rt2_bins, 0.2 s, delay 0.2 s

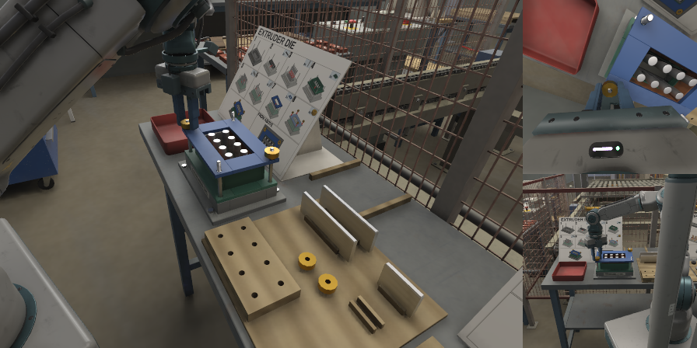R 533 129 117, 0 0 -100, 15 -99 0, 27. Base. Camera 143 -404 427, 64 51 -57, 64 -76 3

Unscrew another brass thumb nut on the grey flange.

0 128 128 128 128 128 63 158 128 128 128
